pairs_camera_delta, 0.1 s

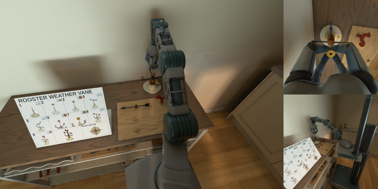R 85 -204 865, 0 67 74, -48 65 -59, 20, tips 0 -19 156, 20 0 157, 0 20 157, -19 0 156. Base. Head -13 48. Camera 724, 0 -67 -75

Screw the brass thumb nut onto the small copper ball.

position x=+0 y=+6 z=+7 grip=-15 thumb thumb_x=+0 thumb_y=+12 thumb_z=-6 index index_x=-21 index_y=+0 index_z=-12 middle middle_x=+0 middle_y=-21 middle_z=-12 ring ring_x=+19 ring_y=+0 ring_z=-10 | base forward=+0 left=+0 turn_left=+0.0 | head pan=-0.1 tilt=+0.0
